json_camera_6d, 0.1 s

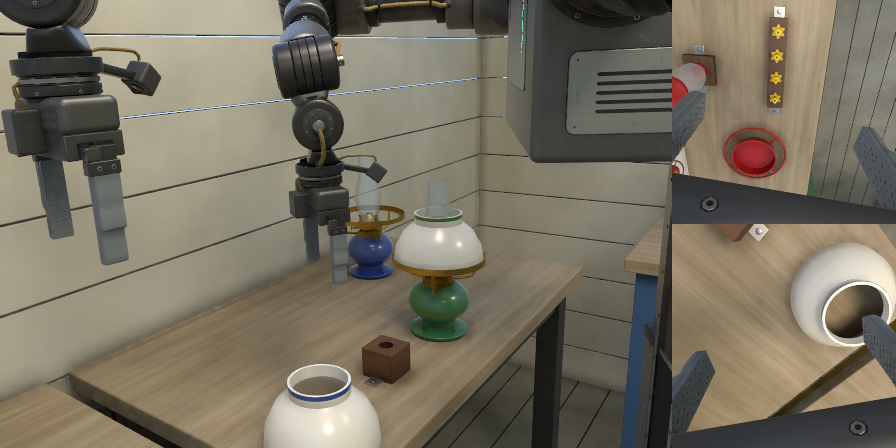R -16 58 896, 5 96 26, 35 23 -91, 110. L -222 10 527, 5 97 26, 68 16 -71, 110. Base. Camera 1279, -5 -96 -26
{"right": {"position": [-0.016, 0.058, 0.896], "rotation": [0.937, -0.138, 0.322, 0.347, 0.229, -0.910], "gripper": 0.110}, "left": {"position": [-0.222, 0.010, 0.527], "rotation": [0.727, -0.208, 0.654, 0.685, 0.157, -0.712], "gripper": 0.110}, "base": [0.000, 0.000, 0.000]}

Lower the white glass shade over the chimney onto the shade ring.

{"right": {"position": [-0.021, 0.104, 0.867], "rotation": [0.936, -0.133, 0.325, 0.348, 0.227, -0.910], "gripper": 0.110}, "left": {"position": [-0.222, 0.010, 0.527], "rotation": [0.727, -0.208, 0.654, 0.685, 0.157, -0.712], "gripper": 0.110}, "base": [0.000, 0.000, 0.000]}
